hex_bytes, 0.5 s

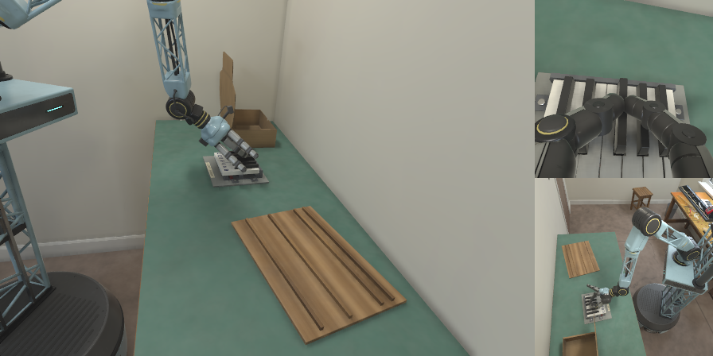R -46 479 1080, 75 64 18, 31 -10 -95, 0, tips 0 -11 176, 30 124 157, 0 9 179, -30 124 157. Base. Camera 555, 5 47 88, 100 -10 0

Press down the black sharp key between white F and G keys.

7917F6882800800800FF38007FC80880078985B80081480D800783860800800800
